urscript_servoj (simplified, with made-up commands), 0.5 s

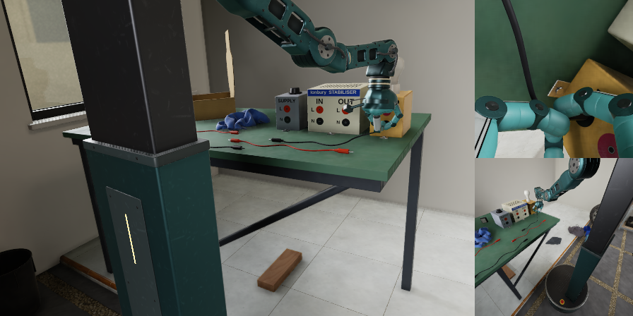R joints 16 48 43 -4 -101 -23, 644 -146 35, 50 6 -87, 86 9 50, 0, tips 0 5 125, 8 5 139, -8 5 139. Torso joints 749. Base. Camera -436 -523 305, 70 65 -30, 66 -74 -8
servoj([0.2873, 0.8341, 0.7540, -0.0648, -1.7565, -0.4019])
rq_move(255)
set_thumb([0.000, 0.005, 0.125])
set_index([0.008, 0.005, 0.139])
set_middle([-0.008, 0.005, 0.139])
set_torso([0.749])
set_base([0.000, 0.000, 0.0000])

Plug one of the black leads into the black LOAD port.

servoj([0.2969, 0.7559, 0.9290, -0.0642, -1.8296, -0.4203])
rq_move(223)
set_thumb([0.000, 0.006, 0.126])
set_index([-0.020, -0.011, 0.111])
set_middle([0.020, -0.012, 0.111])
set_base([0.001, 0.000, 0.0014])
